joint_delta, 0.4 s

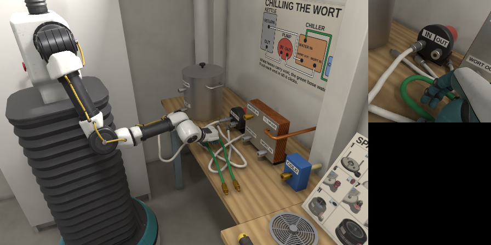R joints 4 18 89 45 -43 -10, 509 -270 34, 21 35 -91, 97 4 24, 22, tips 15 28 124, 24 64 126, 7 65 125, -10 41 61, -21 40 57. Torso joints 405. Base. Camera -20 -1105 726, 38 77 -51, 88 -47 -5

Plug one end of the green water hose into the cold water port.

R498505507501497505509t499496500i499506499m499504500r500500503l500500501 B500500500
